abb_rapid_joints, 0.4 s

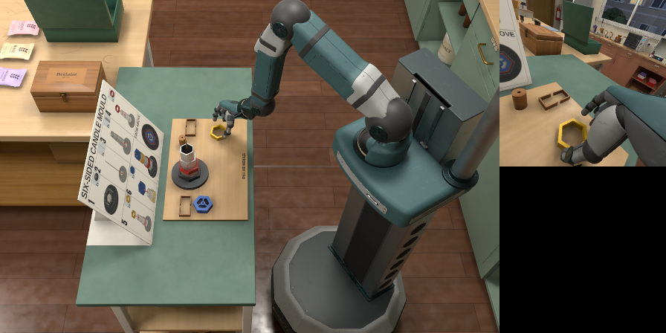R joints 67 57 118 -38 36, 289 -466 47, 40 -3 -92, -10 -100 -1, 44, tips 15 7 124, 15 87 125, 6 43 74. Torso joints 815. Base. Camera 788 530 1418, -30 -48 -82, -86 51 2
MoveAbsJ [67.4,57.4,117.8,-37.9,36.3], vmax, fine, tool0;
g_MoveTo 43.6;
Set_thumb [14.9,6.5,124.4];
Set_index [15.4,86.8,125.4];
Set_middle [6.2,43.4,74.4];
Set_torso [814.9];
Set_base [0.0,0.0,0.0];

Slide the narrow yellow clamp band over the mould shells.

MoveAbsJ [67.3,61.1,115.6,-39.6,36.3], vmax, fine, tool0;
g_MoveTo 40.6;
Set_thumb [15.1,8.8,124.4];
Set_index [14.4,85.6,125.4];
Set_middle [6.1,43.3,73.7];
Set_base [0.1,0.0,0.0];
